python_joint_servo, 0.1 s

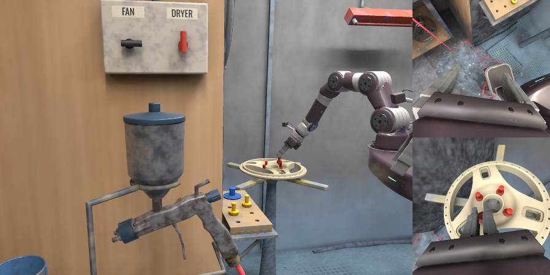R joints 59 31 46 71 89 25 58, 406 -568 74, 61 -20 -77, -32 -95 -1, 14. L joints 55 -18 1 145 33 51 78, 244 316 272, 39 -20 -90, -44 -90 0, 94. Torso joints 701. Base. Camera 632 1087 473, 10 -98 -19, -100 -10 0
right.servo_j([1.036, 0.548, 0.800, 1.243, 1.562, 0.443, 1.011])
right.gripper.move(0.014)
left.servo_j([0.959, -0.309, 0.018, 2.531, 0.568, 0.897, 1.359])
left.gripper.move(0.094)
torso.move(0.701)
base.move(0.000, 0.000, 0.000)

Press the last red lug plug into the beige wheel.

right.servo_j([1.033, 0.558, 0.819, 1.223, 1.583, 0.442, 0.989])
right.gripper.move(0.000)
left.servo_j([0.959, -0.310, 0.018, 2.532, 0.569, 0.897, 1.359])
